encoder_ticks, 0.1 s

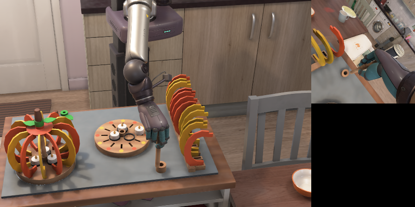R joints 19 64 -5 56 -138 -34 120, 748 -188 147, 0 0 -100, 98 18 0, 7, tips 15 35 124, 24 58 126, 6 57 125, -10 40 59, -21 40 54. Torso joints 820. Base. Camera 1829 -634 1076, -77 31 -56, 37 93 1
2263,2776,1995,2684,475,1665,3411,7,15,35,124,24,58,126,6,57,125,-10,40,59,-21,40,54,820,0,0,2048

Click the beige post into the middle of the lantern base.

2294,2717,2020,2786,501,1700,3354,0,16,45,121,23,52,124,6,52,123,-10,41,58,-21,41,52,821,0,0,2048
